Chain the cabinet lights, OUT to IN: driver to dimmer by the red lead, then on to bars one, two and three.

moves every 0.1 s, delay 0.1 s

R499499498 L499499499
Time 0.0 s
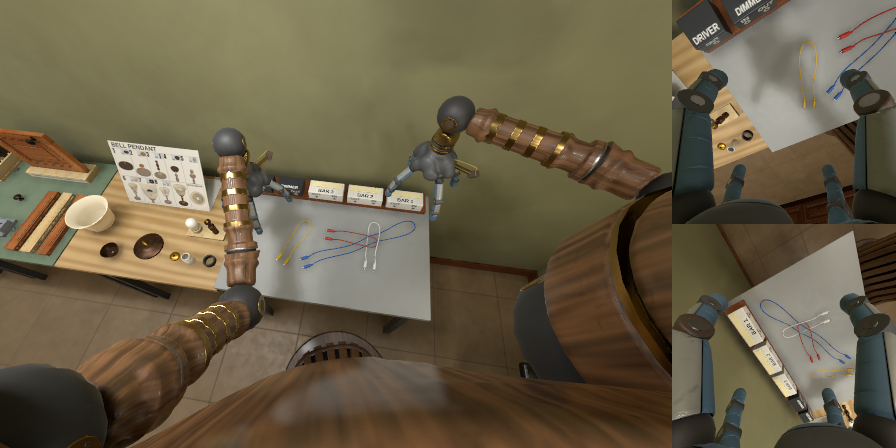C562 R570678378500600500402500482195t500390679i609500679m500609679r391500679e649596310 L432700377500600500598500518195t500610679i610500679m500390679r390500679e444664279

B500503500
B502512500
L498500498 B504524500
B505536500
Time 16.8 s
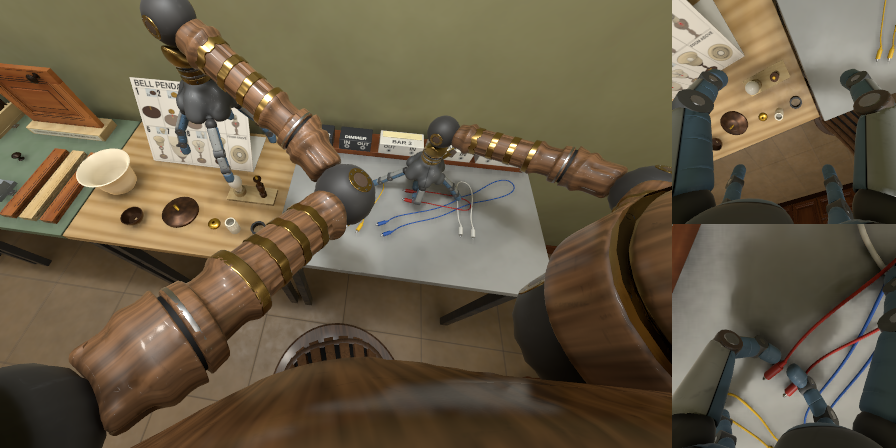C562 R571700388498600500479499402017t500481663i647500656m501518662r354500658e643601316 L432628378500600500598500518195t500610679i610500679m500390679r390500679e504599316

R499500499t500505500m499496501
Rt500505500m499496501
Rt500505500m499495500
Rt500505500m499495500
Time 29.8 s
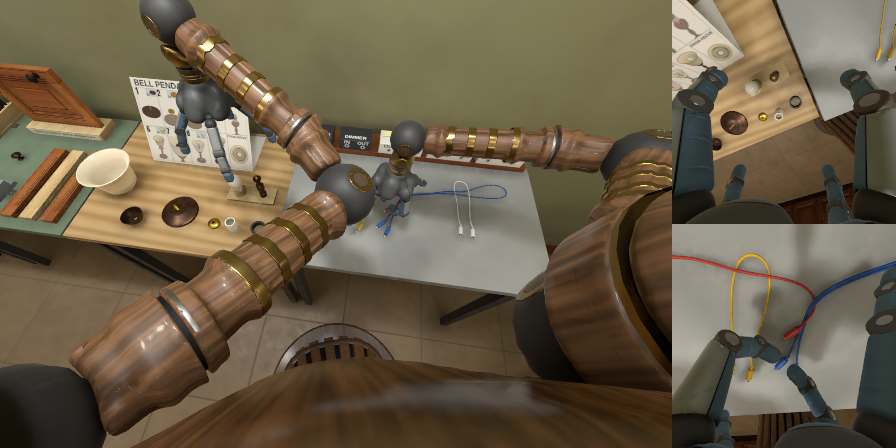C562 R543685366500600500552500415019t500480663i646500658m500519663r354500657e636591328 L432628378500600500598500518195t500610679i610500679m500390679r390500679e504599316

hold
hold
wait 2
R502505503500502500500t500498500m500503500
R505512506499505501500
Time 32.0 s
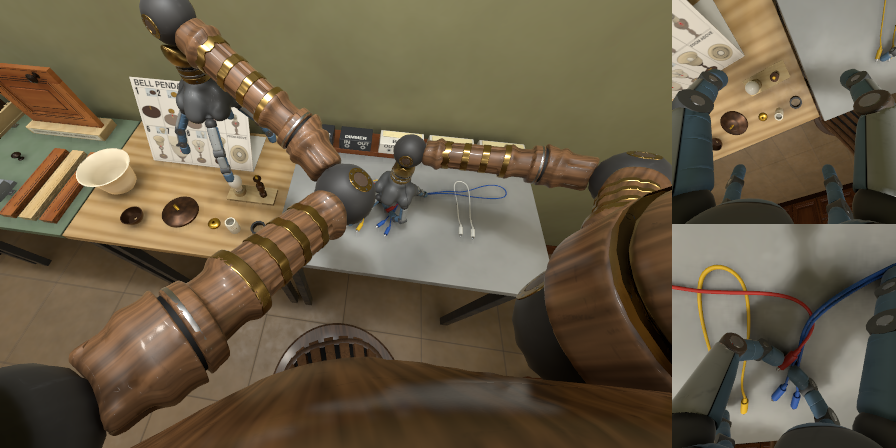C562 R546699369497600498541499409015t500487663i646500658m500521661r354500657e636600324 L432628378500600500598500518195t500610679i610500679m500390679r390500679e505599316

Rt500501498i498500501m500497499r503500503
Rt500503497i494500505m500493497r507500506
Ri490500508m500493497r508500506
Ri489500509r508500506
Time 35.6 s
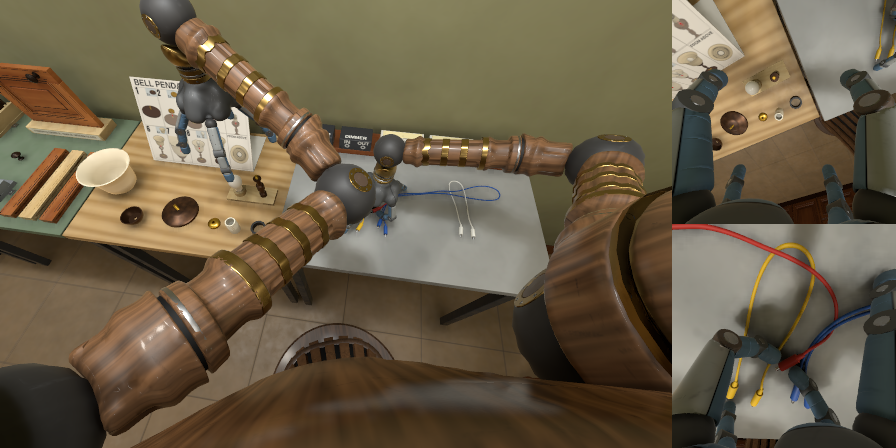C562 R534699370498600499562500422023t500480661i642500661m500523663r363500665e628599334 L432628378500600500598500518195t500610679i610500679m500390679r390500679e505599316

Ri502500499m500499500r496500497
R499498499t500497502
R499494499500501500500t500500502m500497500
R499483498500502500500t500501500i499500501m500497498r501500501
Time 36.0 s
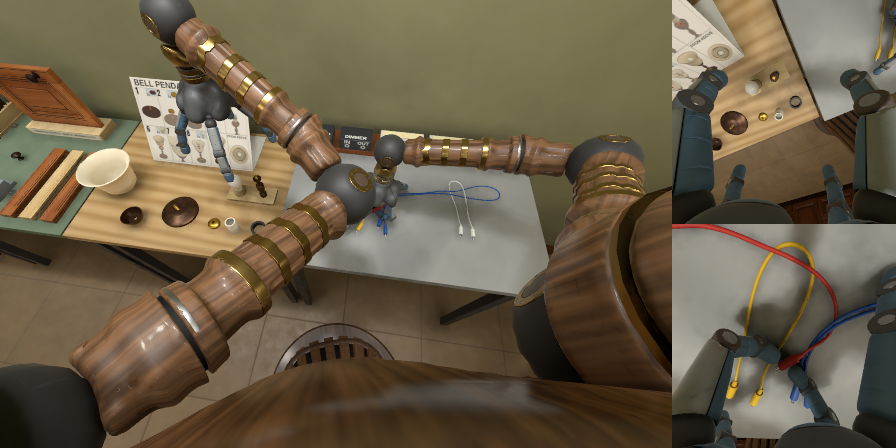C562 R534699370498600498562500422022t500480662i646500658m500522663r353500657e628599334 L432628377500600500598500518195t500610679i610500679m500390679r390500679e505599316

R498474497500504499500t500504497i494500505m500494496r504500503
R495472496501508499500t500501499i499500500m500499499r500499500
R492476494501511499500t500502499i498500501m500497499r501500500
R493485495500508499500t500503499i494500505m500496498r506500505
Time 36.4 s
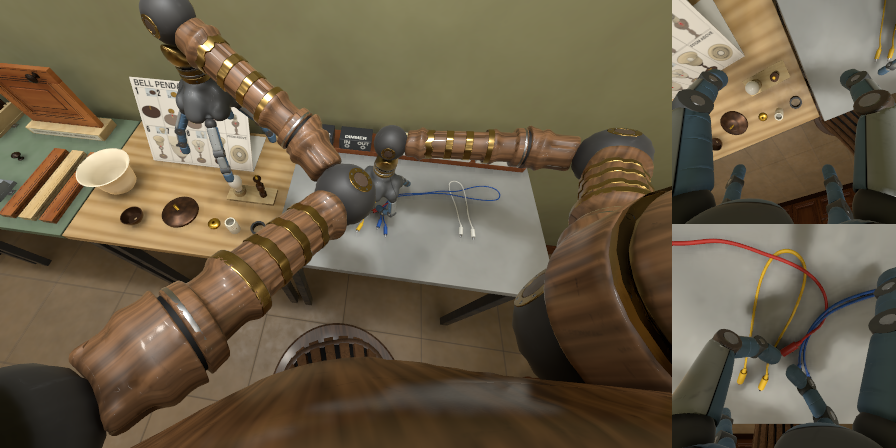C562 R533690369499600499557500418017t500481661i642500661m500517660r356500660e629596334 L432628377500600500598500518195t500610679i610500679m500390679r390500679e505599316

R493493496500504499500t500500501i503500498m500502502r499500499
R495498497
Rt500498502m500504503
R499499498
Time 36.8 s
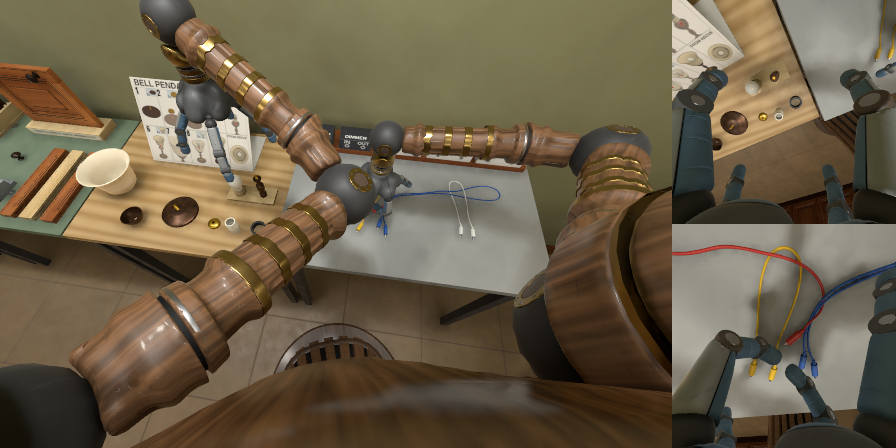C562 R531686367500600500549500413016t500482662i644500660m500518662r356500660e628595335 L432628377500600500598500518195t500610679i610500679m500390679r390500679e505599316

hold
hold
hold
R505505501t500497500m500503500
R510511503499501501500
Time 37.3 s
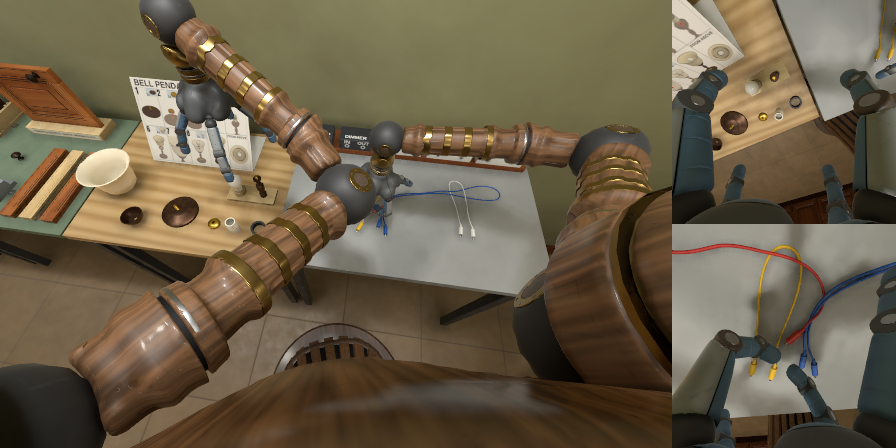C562 R531686367500600500550500413019t500481663i646500658m500519663r355500658e627595335 L432628377500600500598500518195t500610679i610500679m500390679r390500679e505599316

R512518503499503502500t500498500m500502500
R511523502499503502500
R505522500499502502500
R502518500
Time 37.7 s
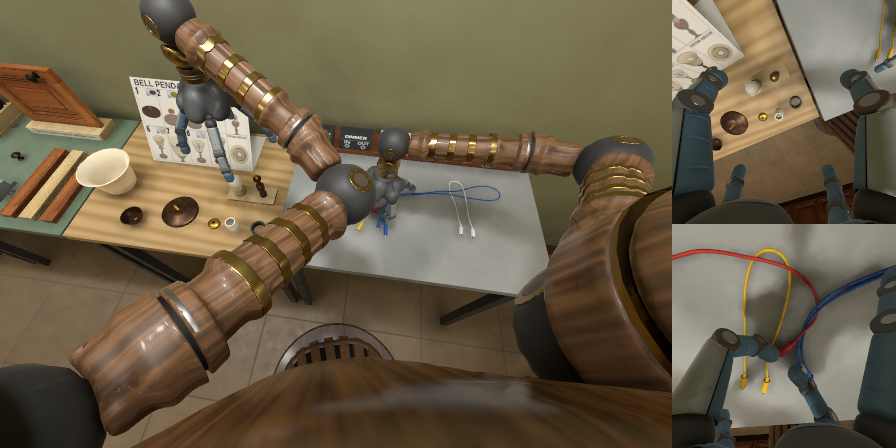C562 R535694369497600498547499412024t500478663i646500658m500522663r355500658e630599331 L432628377500600500598500518195t500610679i610500679m500390679r390500679e505599316

R500512499
R499506499t500503500m500497500
R500503499t500505500m500495500
hold
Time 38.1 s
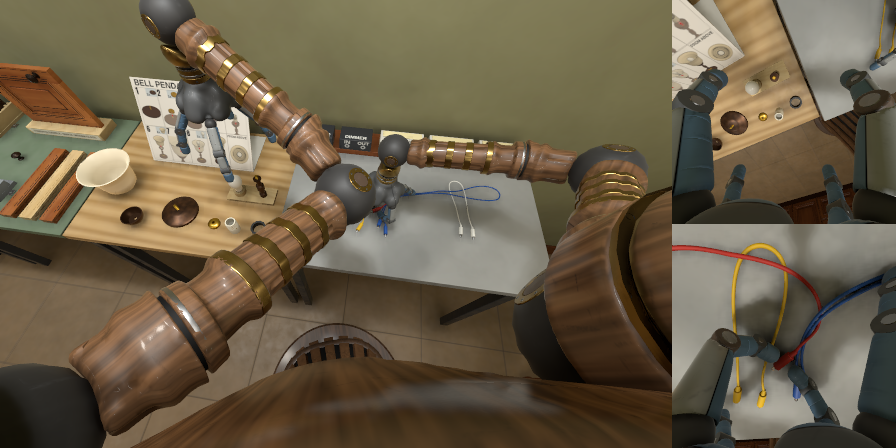C562 R536699369497600498546499411023t500478663i646500657m500521663r355500658e630602330 L432628377500600500598500518195t500610679i610500679m500390679r390500679e505599316

Rt500505500m500501500
Rt500505500
Rm500502500
Rt500504501
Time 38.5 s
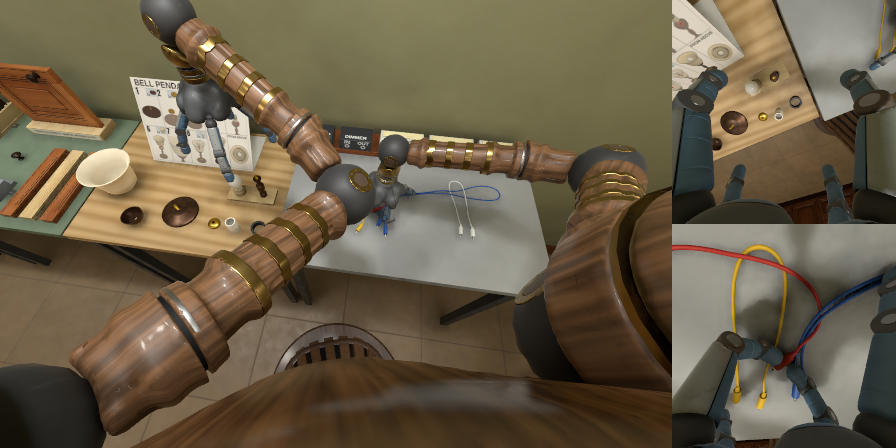C562 R536699369497600498546499411015t500484662i646500657m500519662r355500658e630602331 L432628378500600500598500518195t500610679i610500679m500390679r390500679e505599316

R500502498t500504501
Rt500499501
Rt500501499i498499502m500497499r501500501
Rt500503497i494499505m500494497r507500506
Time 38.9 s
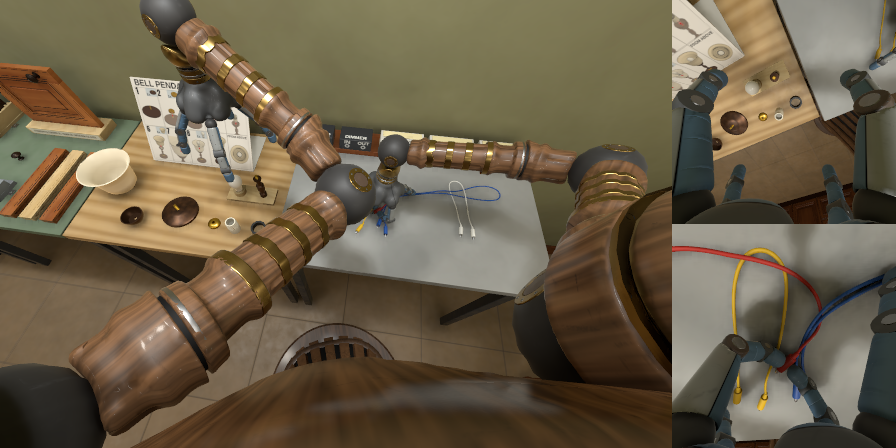C562 R536699369497600498546500411012t500489663i646501657m500520662r355500658e630602330 L432628378500600500598500518195t500610679i610500679m500390679r390500679e505599316

Rt500505497i493500506m500492496
Ri492500507r508500506
Rr508500506
Rr508500506
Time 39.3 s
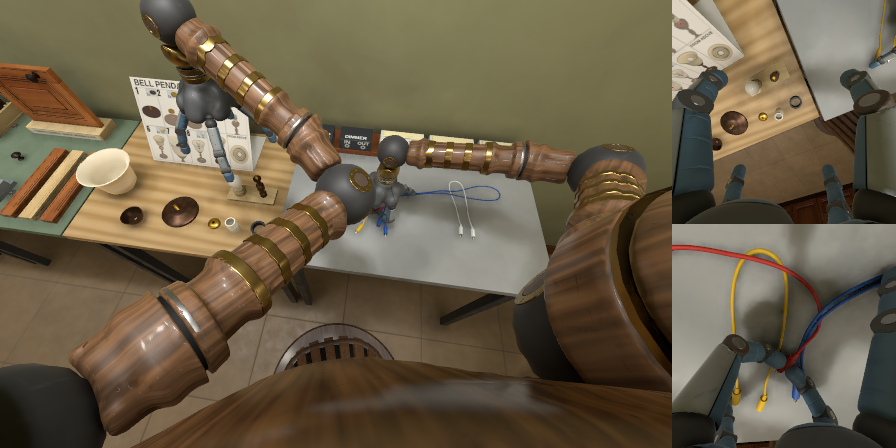C562 R536699369498600499546500411006t500490661i646500658m500516661r361500663e630602331 L432628378500600500598500518195t500610679i610500679m500390679r390500679e505599316

Ri491500507r508500505
Ri490500508r508500505
Ri491500508r508500505
R499502498i492500506r508500505
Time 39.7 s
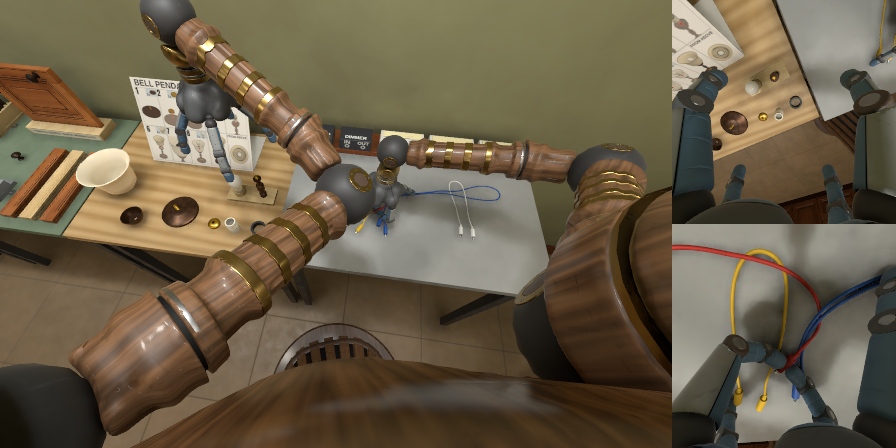C562 R536699369498600499546500411006t500490661i645500658m500516661r368500668e630602331 L432628378500600500598500518195t500610679i610500679m500390679r390500679e505599316

hold
Rt500503498r508500505
R499499498500500499500
R499495498501500498500i492500506r508500505
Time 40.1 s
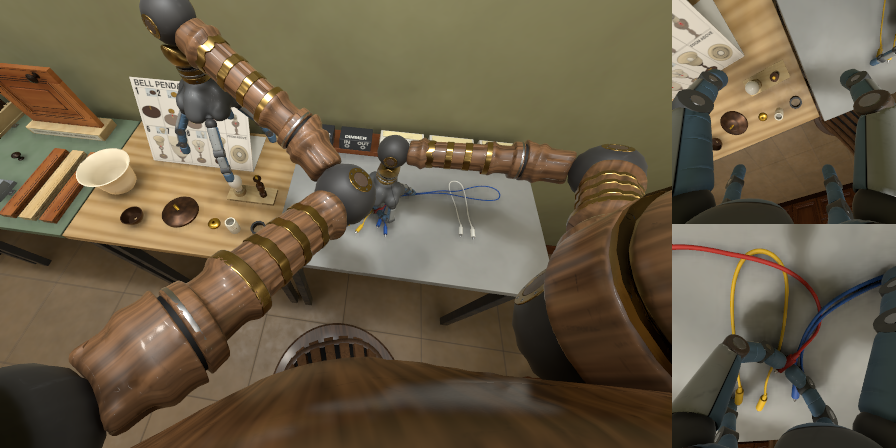C562 R536699369498600498546500411006t500490661i646500657m500516661r370500670e630602330 L432628378500600500598500518195t500610679i610500679m500390679r390500679e505599316

R499488499i492500506r508500505
R498482499501500499500i492500506r507501504
R494479500501503499500i492500505r504500502
R487480502500506499500i492500505
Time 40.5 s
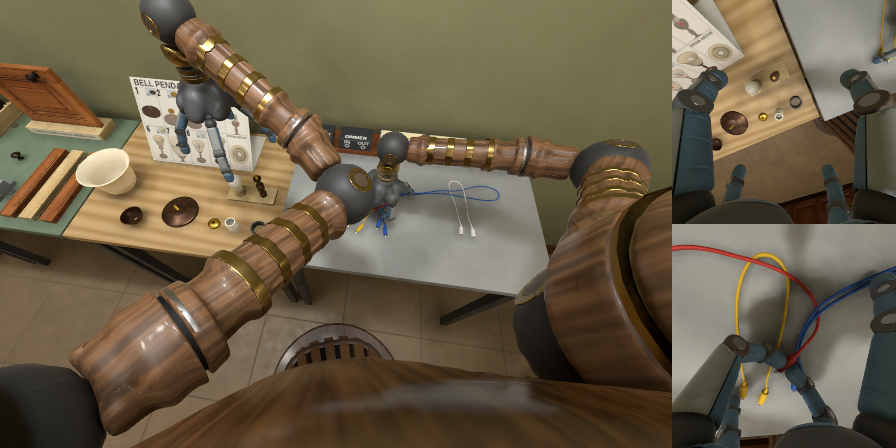C562 R536695369499600499546500411006t500490661i636500665m500516661r377500674e630599331 L432628377500600500598500518195t500610679i610500679m500390679r390500679e505599316

R477486506500510500500i492500505r502500501
R469493509500514500500i493500504r503500501
R463497511500518500500i493500504e468510520
R459499512500520500500i493500504
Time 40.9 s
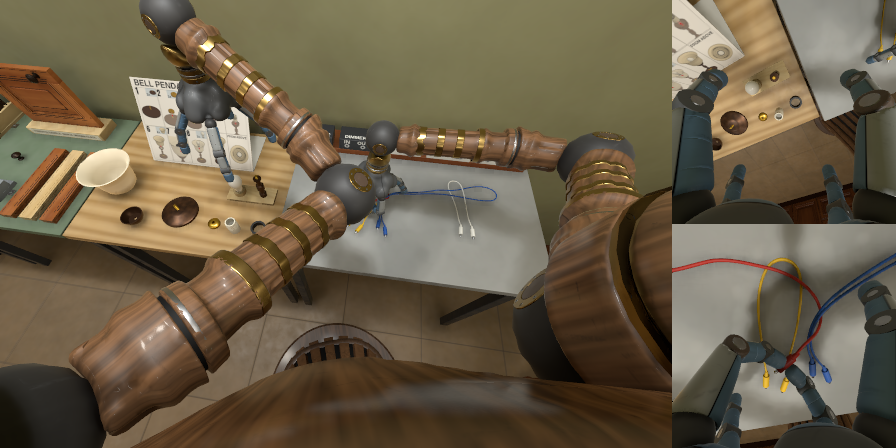C562 R527689372499600500532500405006t500490661i627500671m500516661r380500676e623600337 L432628377500600500598500518195t500610679i610500679m500390679r390500679e505599316

R457500513500521500500r503500501
R457502512501520500500i495500503
R461504510501518500500i495500503
R466506508501516500500
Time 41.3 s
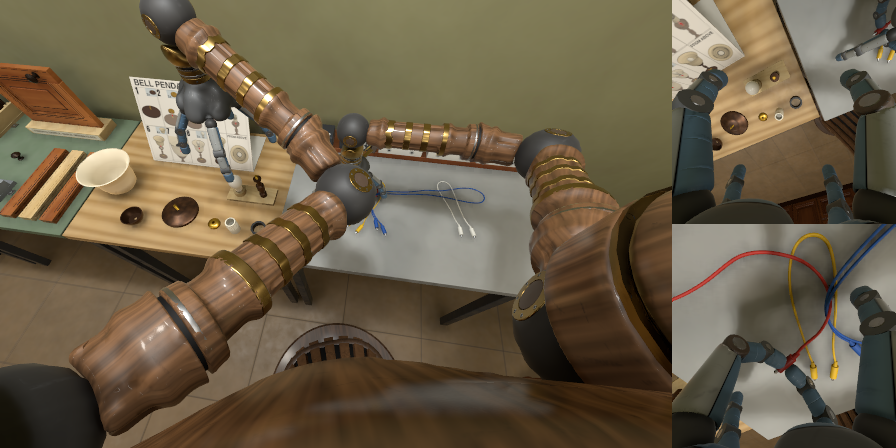C562 R509690378500600499502499400006t500490661i620500674m500516661r384500677e607606345 L432628377500600500598500518195t500610679i610500679m500390679r390500679e505599315

R475508507501512500500
R483511504501508501500
R492514501
R498516499501501502500
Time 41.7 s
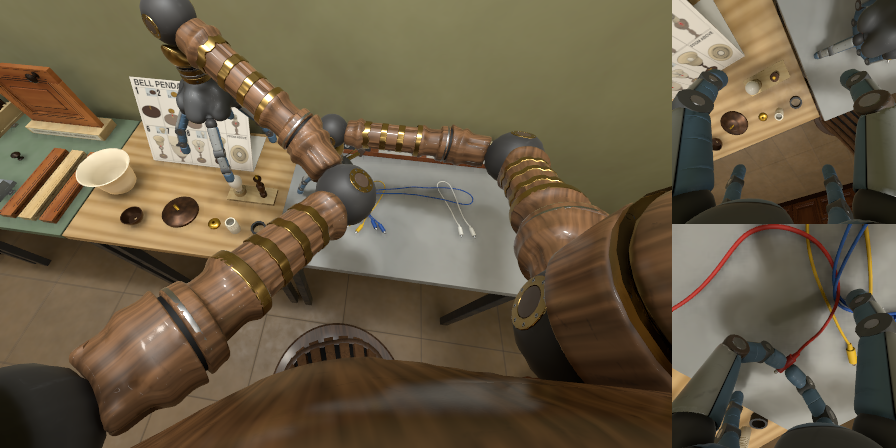C562 R498694381500600499482499402006t500490661i616500677m500516661r384500677e596611347 L432628377500600500598500518195t500610679i610500679m500390679r390500679e505599315

R500513499
R500512499
R501511498t500500499i506500497m500497498r494500497
R502511498t500493501i519500489m500502501r488500494
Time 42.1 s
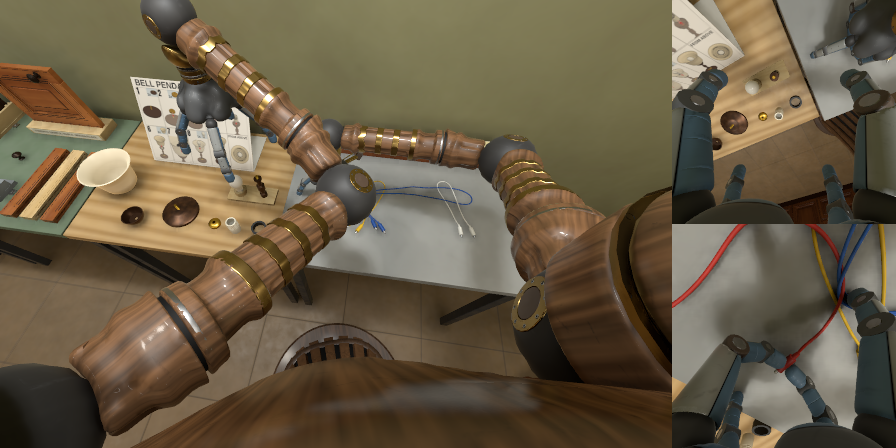C562 R497697382500600500481500402006t500490661i618500676m500516661r384500677e594613348 L432628378500600500598500518195t500610679i610500679m500390679r390500679e505599316

Rt500489502i521500487m500505502r474500484
Rt500489502i521500487r483500490
R502506498i518500486r488500492
Ri515500488r489500490
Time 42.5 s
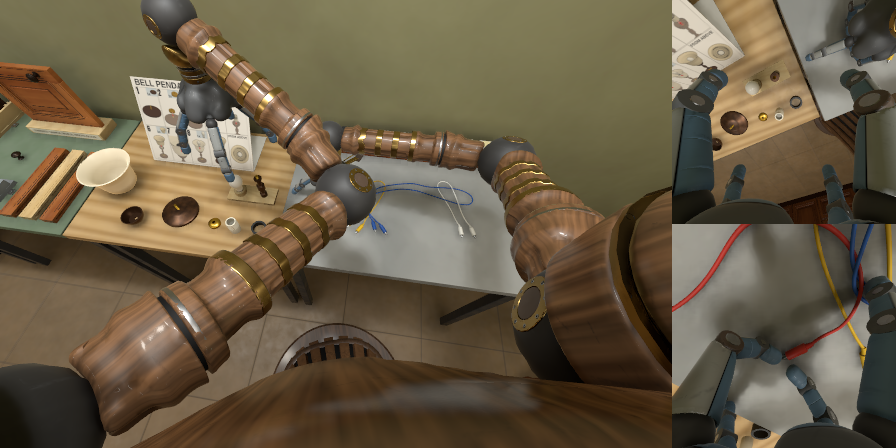C562 R497699382501600499481500402019t500481663i636500665m500520662r363500665e594613347 L432628378500600500598500518195t500610679i610500679m500390679r390500679e505599316

Ri513500489r492500493
Ri506500494r495500496
Ri497500502
R499499499i496500504
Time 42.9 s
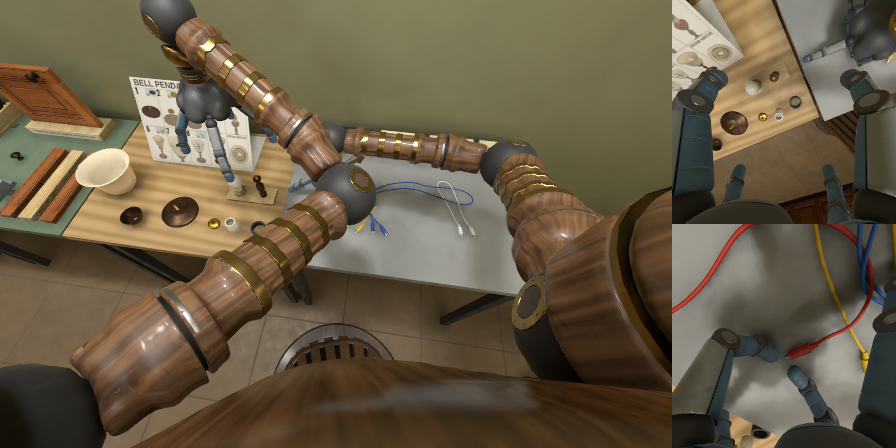C562 R497700381498600500481500402023t500478663i651500652m500521663r354500657e595614346 L432628377500600500598500518195t500610679i610500679m500390679r390500679e505599315

R499497499i498500502
R499492499t500503500i501500499m500498500
R498482499500498500500t500502499i501500499m500498499r501500501
R496473499500496499500t500502500i502500498m500498500r500501500e498484509
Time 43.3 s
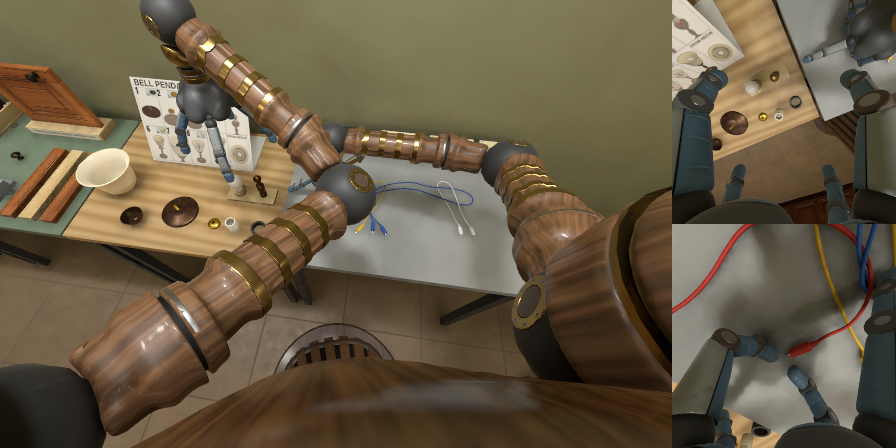C562 R497699381498600500482500402023t500478663i644500659m500521663r354500657e596614346 L432628377500600500598500518195t500610679i610500679m500390679r390500679e505599315

R491472499500493499500t500501499i502500498m500498499r501500500e492481513
R487477499500490499500t500503498i499500500m500495497r503500502
R487486500500492499500t500501500i503500497m500500501r499500499
R490493500t500500501i505500496r495500496
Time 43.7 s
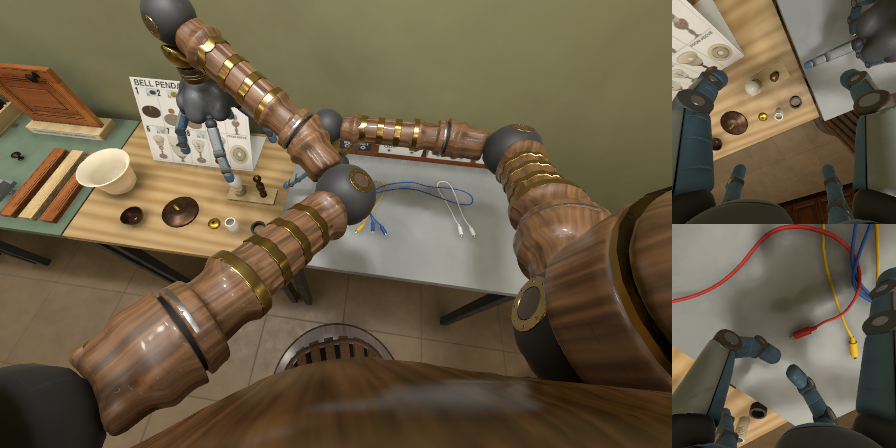C562 R495689381499600500490500401018t500481662i643500660m500519662r356500659e594607350 L432628377500600500598500518195t500610679i610500679m500390679r390500679e505599315

R494497499i505500496r495500496
R498499499500500500500i505500496r496500496
Ri501500499r499500499
Rr499500499
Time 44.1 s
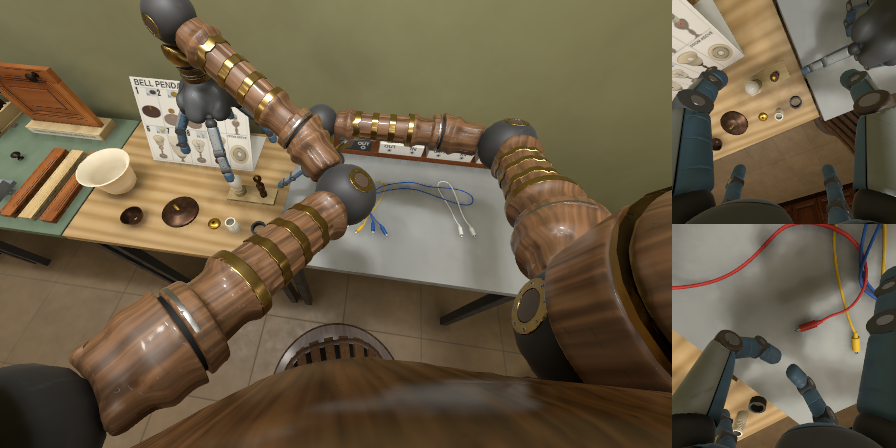C562 R492686382499600500495500400018t500481663i646500658m500519663r355500658e591606352 L432628377500600500598500518195t500610679i610500679m500390679r390500679e505599315

Rr497500497
Rr497500497
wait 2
R506501497500502500500
R513502496500506500500
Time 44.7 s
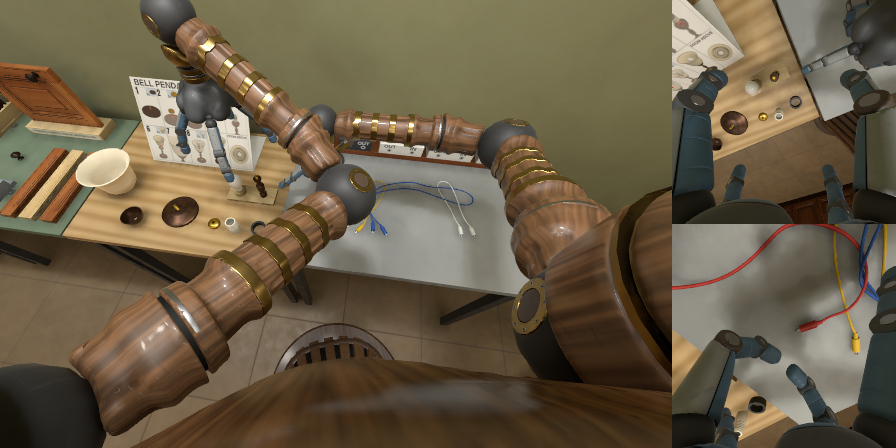C562 R492686381499600500494500400018t500481663i646500658m500519663r356500660e591606352 L432628377500600500598500518195t500610679i610500679m500390679r390500679e505599315

R520504495500513501500
R523506493500520502500
R524510493501524502500
R522512493501522501500
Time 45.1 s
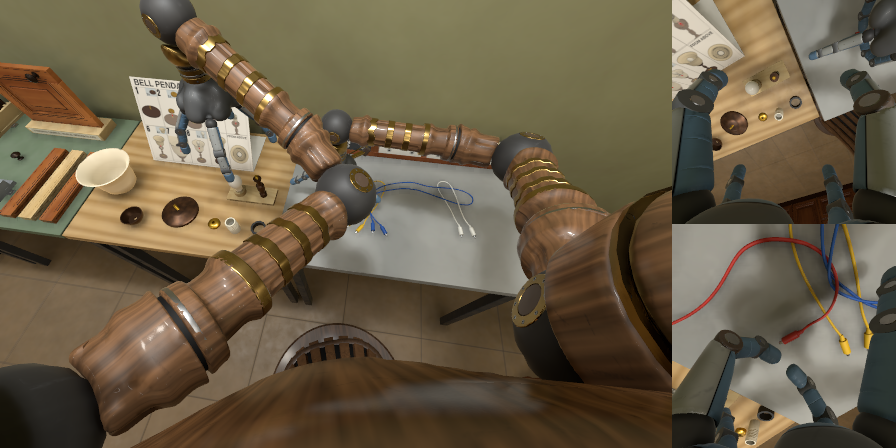C562 R501689379497600500472499404018t500481663i646500658m500519663r356500660e600610346 L432628377500600500598500518195t500610679i610500679m500390679r390500679e505599315

R518515494500515500500
R513517496500507500500
R507517497
R503513498
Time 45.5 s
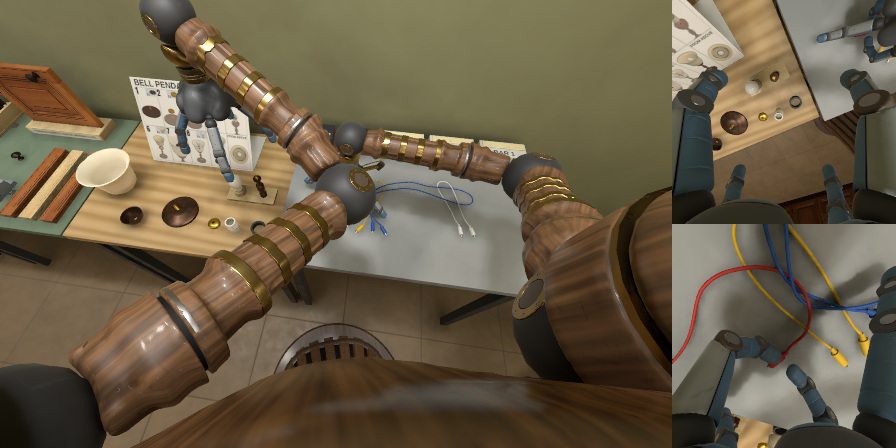C562 R508696378496600502454500411018t500481663i646500658m500519663r356500660e607617339 L432628377500600500598500518195t500610679i610500679m500390679r390500679e505599316

R501509498
R500505499t500503500m500497500r498500498e498499501
Rt500505500m500495500
Rm500495500
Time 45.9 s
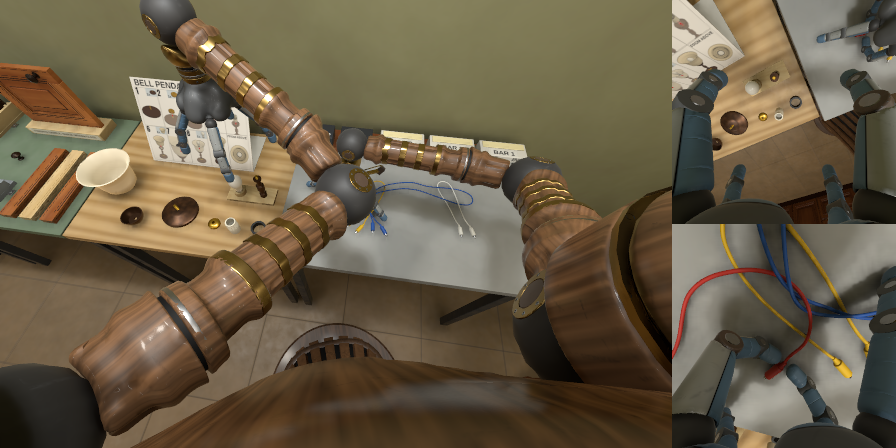C562 R509700378496600502454500411015t500482663i646500658m500518663r357500660e607618338 L432628377500600500598500518195t500610679i610500679m500390679r390500679e505599315

Rt500505500m500495500r497500497
Rt500505500m500495500
R499499499500501500500t500505500m500495500
Rt500500499m500499499
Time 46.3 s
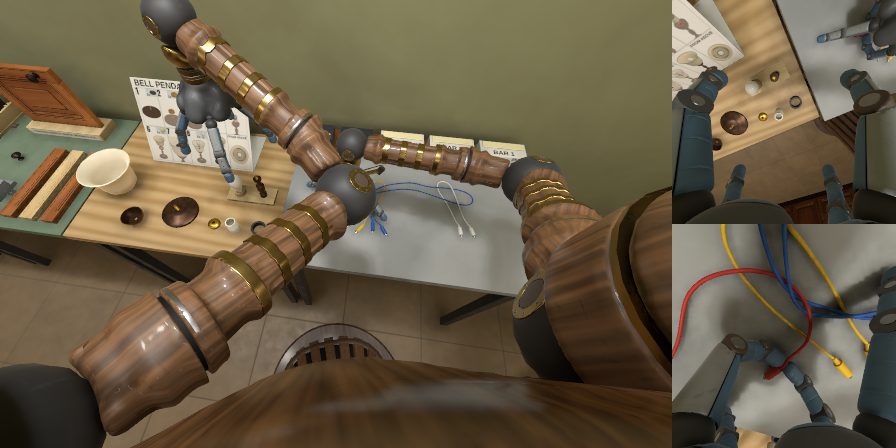C562 R509700378496600501454500411004t500488663i646500658m500512663r358500661e607618338 L432628377500600500598500518195t500610679i610500679m500390679r390500679e505599315

Rt500503497i497500502m500494496r498500498
Rt500506496i493500506m500491494r502500502
Rt500507496i492500506m500490494r506500505
Ri492500506r508500506
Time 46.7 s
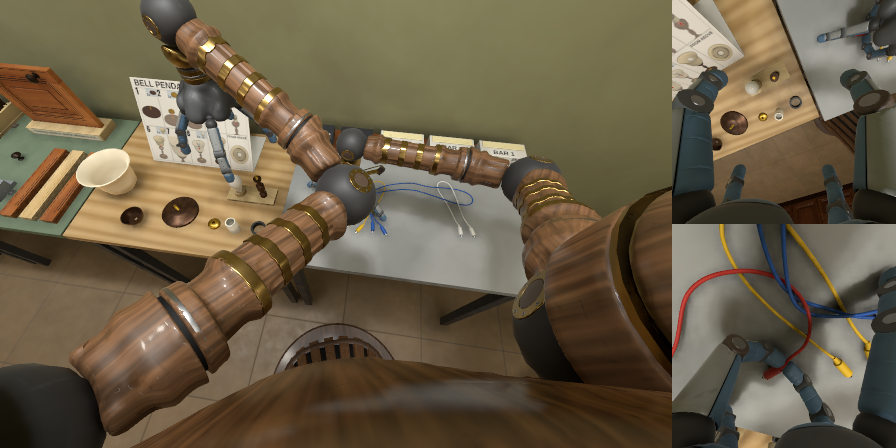C562 R509700378497600501453499412002t500489663i644500659m500511663r360500663e607618338 L432628377500600500598500518195t500610679i610500679m500390679r390500679e505599315

Ri492500506r508500506
Ri492500506r507500505
Ri492500506r506500504
R500501499
hold
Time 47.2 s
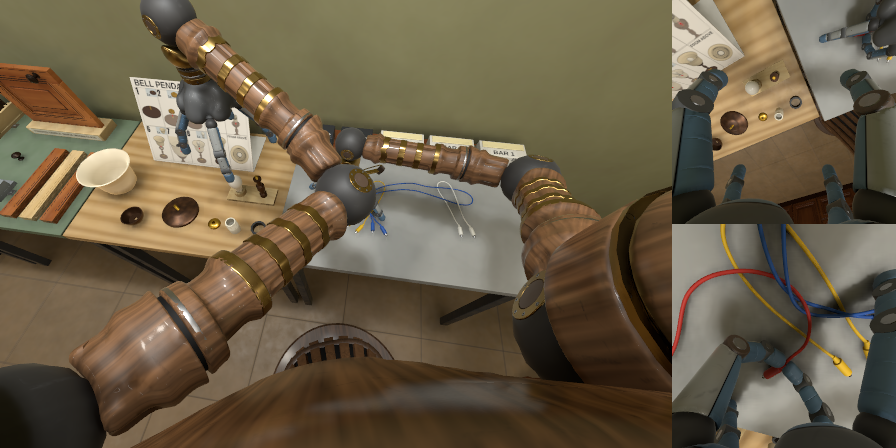C562 R509700378497600501453500412001t500490663i640500662m499511663r368500669e607618338 L432628377500600500598500518195t500610679i610500679m500390679r390500679e505599316

Ri492500506r505500503
R499499499
R499496499
R499493499i492500506r505500503
R500489499i492500505r505500503
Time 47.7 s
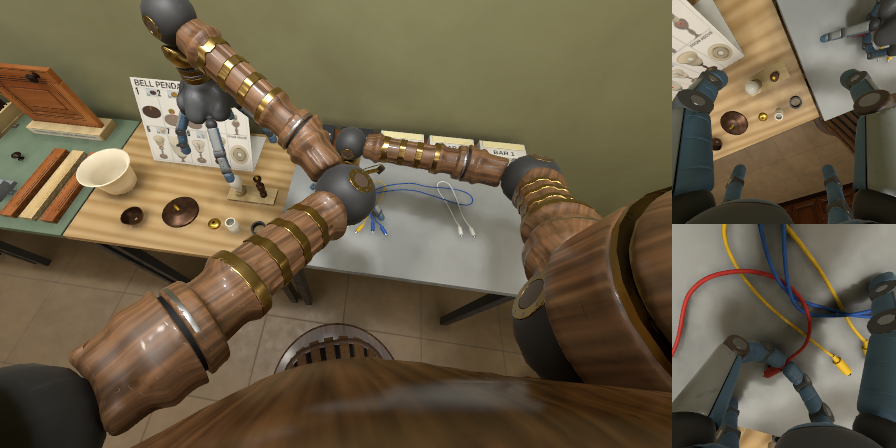C562 R509699378497600501453500412001t500490663i637500665m499511663r372500671e607618338 L432628377500600500598500518195t500610679i610500679m500390679r390500679e505599316

R500485499i492500505
R499484498i492500505
R499485499i492500505r502500501
R499487499i491500505
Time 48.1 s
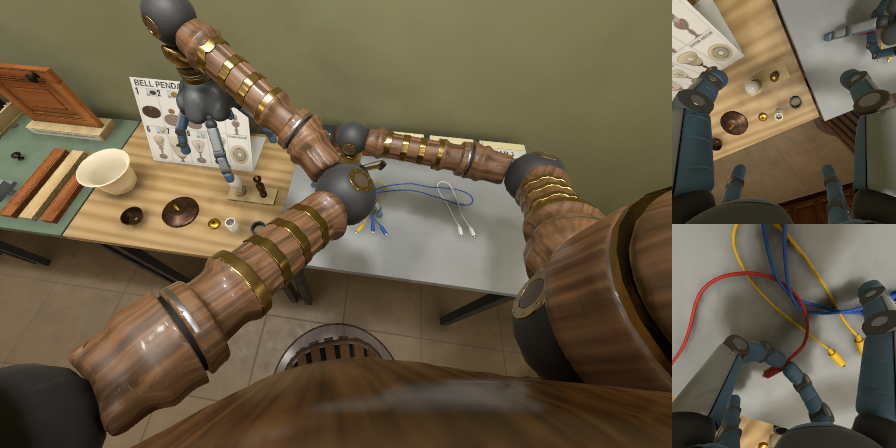C562 R509693378496600501453500412001t500490663i627500671m499511663r376500674e608616339 L432628377500600500598500518195t500610679i610500679m500390679r390500679e505599315

R499491499
hold
Ri496500502r501500500
hold
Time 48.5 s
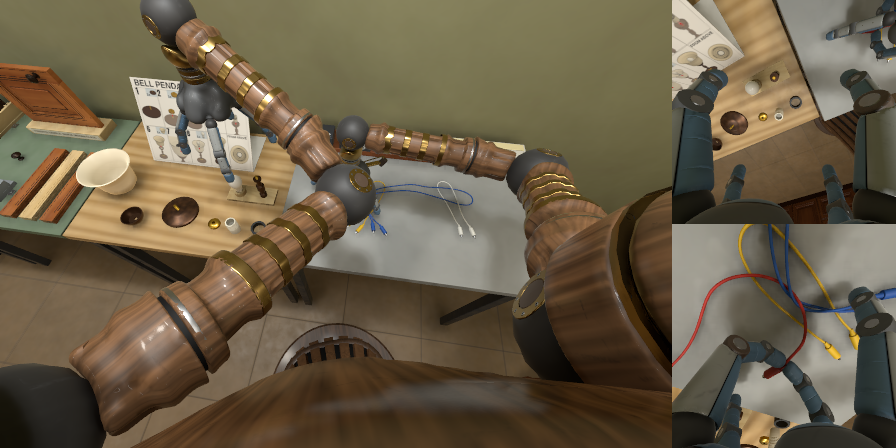C562 R509690378496600502453500412001t500490663i619500676m499511663r378500675e608614339 L432628377500600500598500518195t500610679i610500679m500390679r390500679e505599315

hold
Rr503500501
hold
Ri499500500r504500502
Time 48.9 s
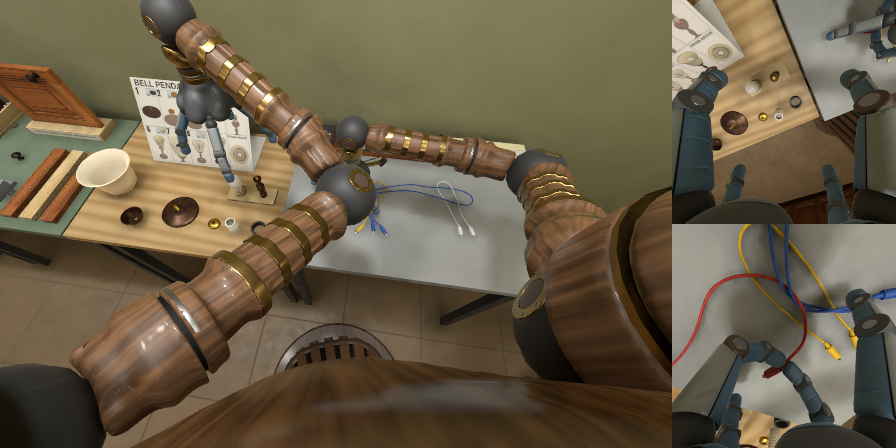C562 R509690378496600501453500412001t500490663i616500677m499511663r380500675e608614339 L432628377500600500598500518195t500610679i610500679m500390679r390500679e505599315

R500500499
hold
hold
R499499498
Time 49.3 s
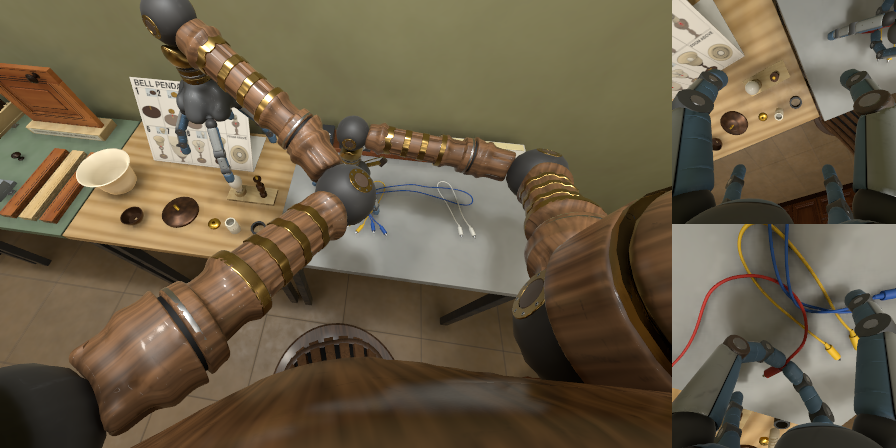C562 R509690378496600501453500412001t500490663i615500677m499511663r383500677e608614339 L432628377500600500598500518195t500610679i610500679m500390679r390500679e505599315

hold
R499496499500501500500t500505497m501492495r501500500
R499491500501504500500t500504497m501493495
R499484506501510501500i501500500
